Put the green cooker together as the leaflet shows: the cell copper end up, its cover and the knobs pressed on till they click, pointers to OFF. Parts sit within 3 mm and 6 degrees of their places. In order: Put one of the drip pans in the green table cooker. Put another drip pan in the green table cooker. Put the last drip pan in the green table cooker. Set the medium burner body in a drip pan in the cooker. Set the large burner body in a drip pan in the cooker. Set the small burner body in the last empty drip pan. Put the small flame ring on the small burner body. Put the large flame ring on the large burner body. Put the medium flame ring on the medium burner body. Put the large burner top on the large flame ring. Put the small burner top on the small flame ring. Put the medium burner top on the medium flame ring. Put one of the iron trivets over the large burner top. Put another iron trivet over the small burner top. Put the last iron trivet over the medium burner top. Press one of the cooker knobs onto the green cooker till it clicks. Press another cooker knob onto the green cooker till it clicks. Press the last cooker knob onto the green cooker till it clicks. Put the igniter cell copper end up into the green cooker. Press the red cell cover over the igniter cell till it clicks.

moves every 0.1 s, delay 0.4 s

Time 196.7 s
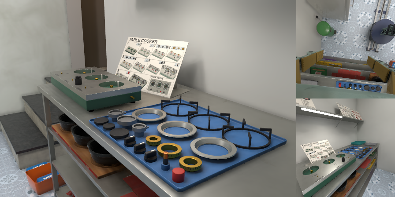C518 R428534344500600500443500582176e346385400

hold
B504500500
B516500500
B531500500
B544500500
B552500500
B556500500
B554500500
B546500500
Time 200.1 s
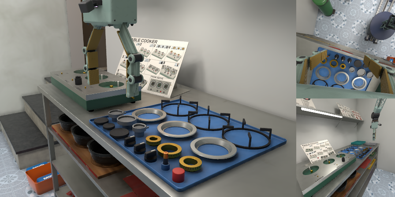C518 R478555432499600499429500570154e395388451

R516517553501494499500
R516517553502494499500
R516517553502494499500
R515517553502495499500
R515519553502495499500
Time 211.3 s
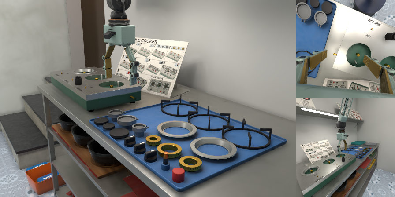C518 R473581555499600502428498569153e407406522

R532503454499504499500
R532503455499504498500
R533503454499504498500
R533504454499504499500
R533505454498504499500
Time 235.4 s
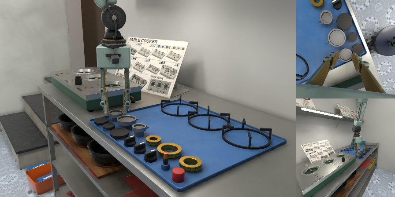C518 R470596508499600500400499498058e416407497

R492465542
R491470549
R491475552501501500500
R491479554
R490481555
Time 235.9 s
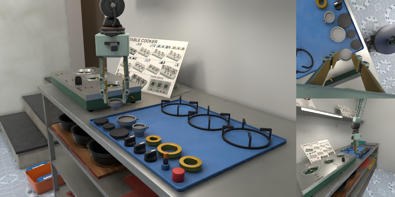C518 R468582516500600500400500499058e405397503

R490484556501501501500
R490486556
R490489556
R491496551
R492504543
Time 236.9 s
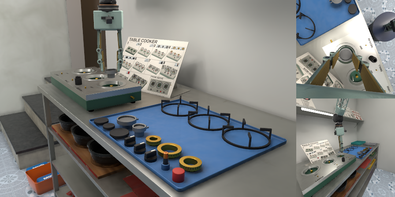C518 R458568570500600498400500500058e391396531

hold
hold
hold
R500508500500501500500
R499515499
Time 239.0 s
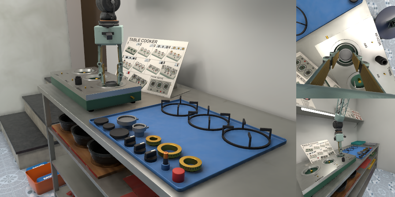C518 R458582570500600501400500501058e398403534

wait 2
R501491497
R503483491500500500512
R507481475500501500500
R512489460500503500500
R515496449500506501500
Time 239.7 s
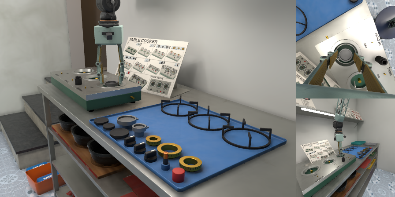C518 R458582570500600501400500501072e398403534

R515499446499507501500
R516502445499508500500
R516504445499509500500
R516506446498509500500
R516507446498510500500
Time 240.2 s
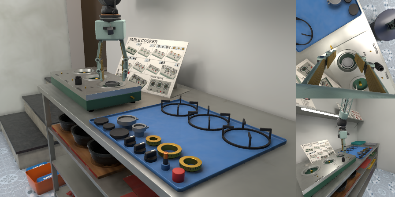C518 R462576555500600501400500506084e398398523

R515508446498510500500
R516508445498509500500
R516510447498508499500
R515512448498507499500
R514515451498505499500
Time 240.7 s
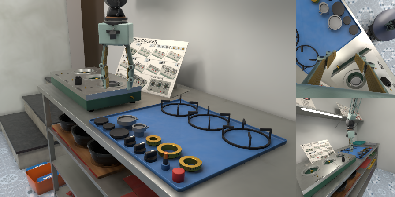C518 R472578524499600501403499523084e406399503

R513517457499504499500
R509517470
R505515484
R502510495
hold
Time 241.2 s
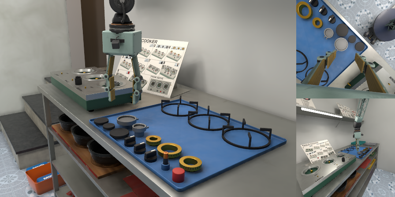C518 R480585497499600501406499535084e414404487

R499500500
R500500500499500500500
hold
hold
R499508501
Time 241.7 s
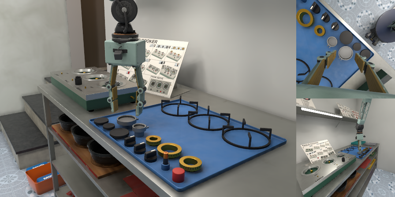C518 R482590491500600501407499536084e417407485

R499515501
R500518500
R500514500
R500508500
hold
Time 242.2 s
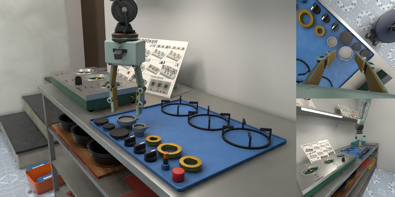C518 R482592491499600500407499536084e419408485

hold
R500500500500500500477
hold
hold
hold
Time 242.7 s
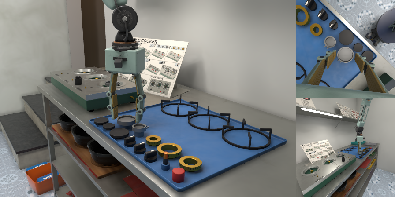C518 R482597491499600500407499536084e421411486

hold
hold
hold
hold
R500489501
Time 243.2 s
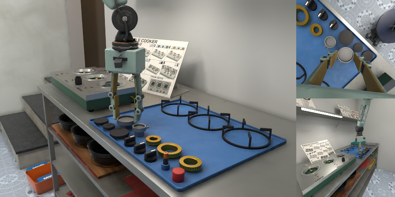C518 R482597491499600500407499536070e421411486

R499478503
R494467513
R489464524
R484466536
R480472543
R478481547500500501500
R478484549
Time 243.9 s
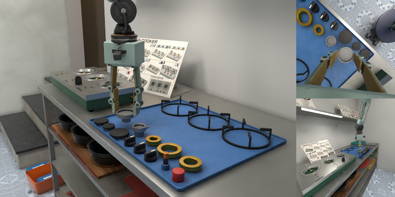C518 R480587495500600500407500537070e413403488

R477487550
R476490551
R476492551
R477494551
R477494551
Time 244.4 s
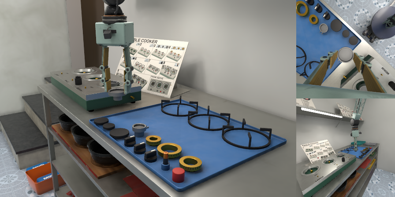C518 R469575518501600499407501537070e400394503

R476495552
R476495552502501501500
R476496551
R477496551
R477496551
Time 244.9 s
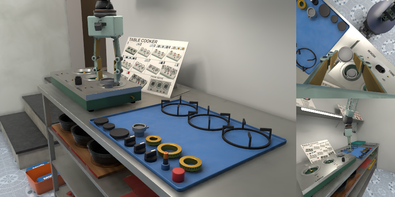C518 R458571541501600498407501537070e393391515

R477496551
R476496552
R476496552
R476496552
R477496552502501501500
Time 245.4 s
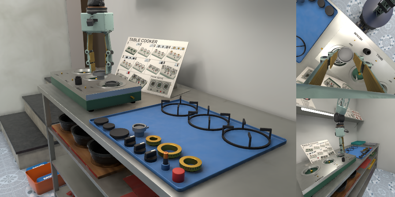C518 R444568571501600499407501537070e382391533

R477496551
R477496551
R476497552
R477498552
R477500552
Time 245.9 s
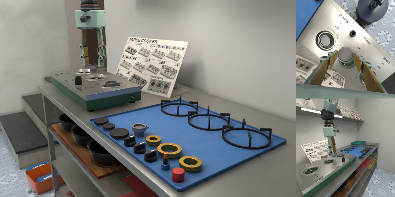C518 R432566598500600499408501538070e374392547

R477501551
R477503550
R480507544
R484512536
R491514521
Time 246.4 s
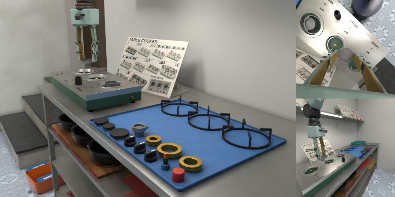C518 R420565622500600499408501538070e367396559

R497515509
R500509501
hold
hold
hold
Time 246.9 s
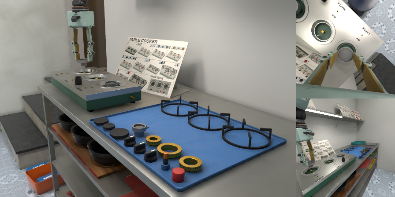C518 R411569642500600498408501538070e363403572

hold
hold
R500508501500501500500
R500515501
R500517500500501500500
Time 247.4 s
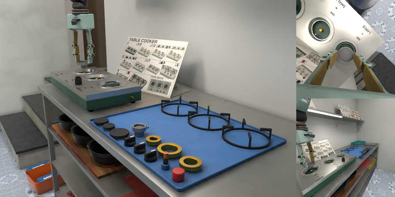C518 R411571642500600500408500538070e363404572

R500512499
R500510500
R500512500
R500511500
R500510500
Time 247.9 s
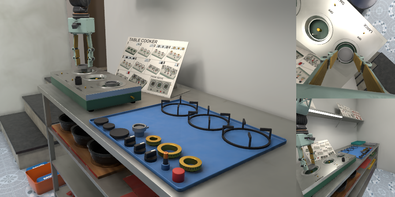C518 R411577642499600500408500540070e365407574

R500506500
hold
hold
R500501500500500500514
hold
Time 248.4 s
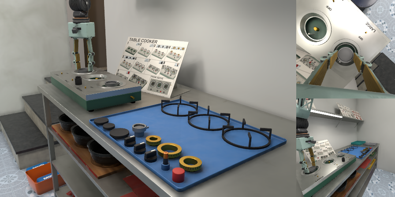C518 R411583642500600500408499540070e367410576

hold
hold
hold
hold
hold
hold
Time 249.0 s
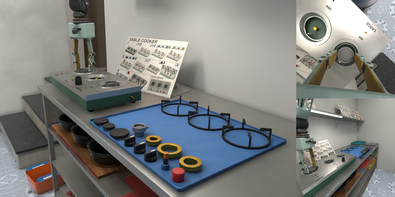C518 R411583642500600500408500540083e367410577

R501489499
R503480494500500500476
R510474481
R517479466499501500500
R522484455499502500500
R523490451500503501500
R524496449499503501500
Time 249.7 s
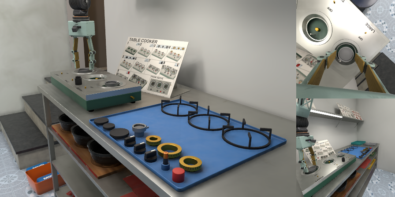C518 R411579641500600500408500540084e366408574

R525499448499503500500
R525500449498503500500
R525501449498503500500
R525503449498503500500
R525503449498503499500
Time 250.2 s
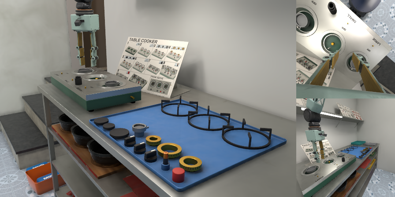C518 R423571617500600501410499543060e373397556

R525503449498504499500
R525504450498504500500
R525504449499504500500
R525505450499504499500
R525504449498504499500
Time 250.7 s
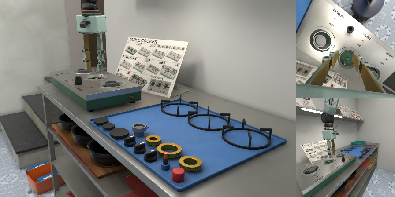C518 R435572593499600501412499547060e380395544

R524504449498504499500
R525504449498504499500
R525505449498504499500
R525505450498504499500
R525504449498504499500
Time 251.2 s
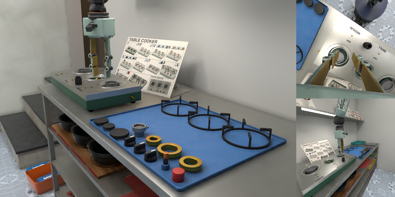C518 R450574564499600501416499554060e391394526

R525504449498504499500
R525504450498504499500
R525504450498503499500
R525504449499503499500
R525505449499503500500
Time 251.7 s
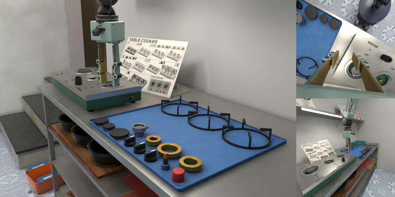C518 R463576537499600501420499560060e400396511

R525506449498503500500
R525506450498503499500
R525507450498503498500
R524509450498503499500
R525510451498503499500
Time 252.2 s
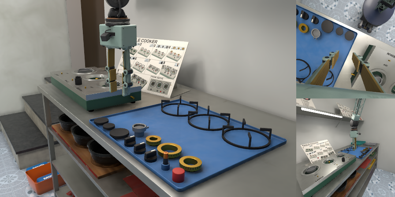C518 R476579510499600502424498565060e409400494

R523512453
R520514459
R515515471
R508515483
R504509494
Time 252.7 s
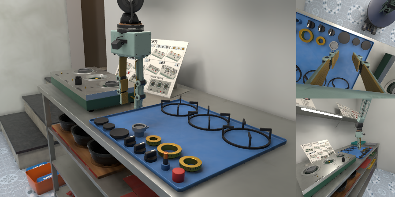C518 R488582487499600501427498568060e416405482

R501503499
hold
hold
R500508501
R499515501
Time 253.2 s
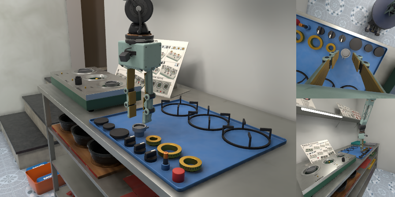C518 R494589473499600500427499569060e422412474

R499519501
R500515500
R501508500
hold
hold
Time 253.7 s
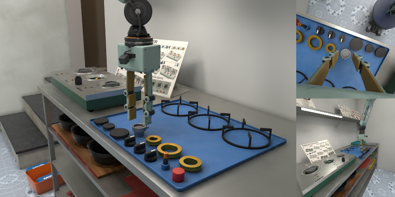C518 R494592474500600500427500569060e423413474

R500500500500501500477
hold
hold
hold
hold
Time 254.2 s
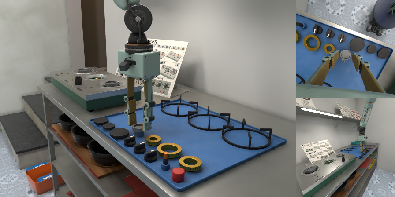C518 R494596474500600500427500569060e425416474

hold
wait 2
R499490502
R497479506
R492471518
R487471531
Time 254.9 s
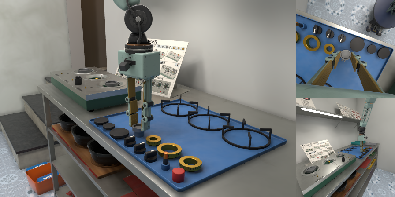C518 R494596474500600500428500569046e425416474

R482475541
R480478546
R478483549501500501500
R478486550
R478488550
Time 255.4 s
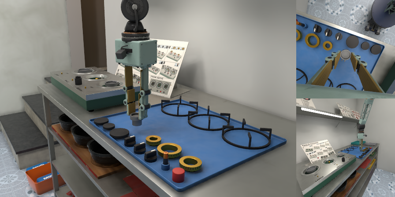C518 R491586481501600500428501569046e419408479

R478490550
R477491551
R478491552
R478492552502501501500
R477493551
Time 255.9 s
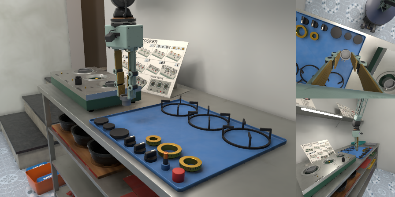C518 R480577506501600499428502569046e408399494

R477492551
R478492551
R478493551
R478493551
R478492552501501501500
